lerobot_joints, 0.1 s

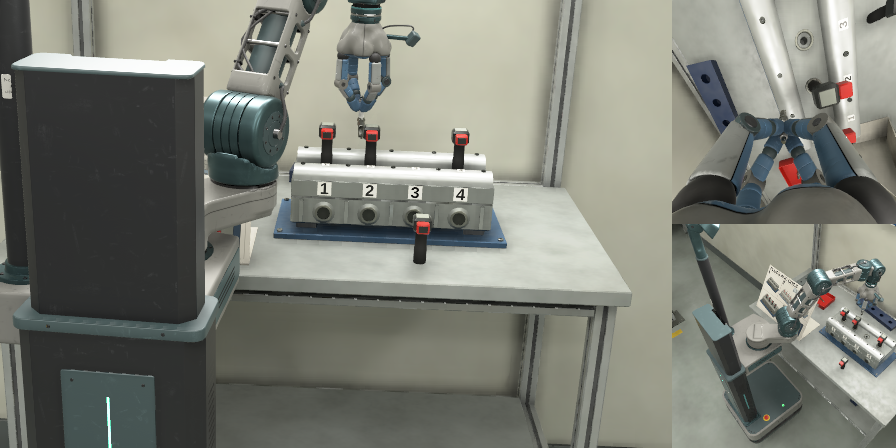R joints 38 -16 28 67 -2 84 -141, 605 -264 229, 0 0 -100, -52 85 0, 3, tips 0 -11 157, 11 0 157, 0 11 157, -12 0 157. Torso joints 578. Base. Camera -1333 -370 660, 94 7 -33, 9 -100 4
{"j1.pos": 38.0, "j2.pos": -16.3, "j3.pos": 28.3, "j4.pos": 67.3, "j5.pos": -1.9, "j6.pos": 84.3, "j7.pos": -141.2, "grip.pos": 2, "thumb_x.pos": 0.0, "thumb_y.pos": -11.4, "thumb_z.pos": 156.6, "index_x.pos": 10.9, "index_y.pos": 0.0, "index_z.pos": 156.5, "middle_x.pos": 0.0, "middle_y.pos": 10.9, "middle_z.pos": 157.4, "ring_x.pos": -11.6, "ring_y.pos": 0.0, "ring_z.pos": 156.9, "t1.pos": 577.8, "forward.pos": 0.0, "left.pos": 0.0, "turn_left.pos": 0.0}

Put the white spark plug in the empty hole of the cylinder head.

{"j1.pos": 41.1, "j2.pos": -14.2, "j3.pos": 30.3, "j4.pos": 64.2, "j5.pos": 0.8, "j6.pos": 85.5, "j7.pos": -146.7, "grip.pos": 0, "thumb_x.pos": 0.0, "thumb_y.pos": 16.7, "thumb_z.pos": 136.6, "index_x.pos": -28.8, "index_y.pos": 0.0, "index_z.pos": 121.7, "middle_x.pos": 0.0, "middle_y.pos": -32.1, "middle_z.pos": 119.4, "ring_x.pos": 29.8, "ring_y.pos": 0.0, "ring_z.pos": 120.4, "t1.pos": 577.8, "forward.pos": 0.0, "left.pos": 0.0, "turn_left.pos": 0.0}
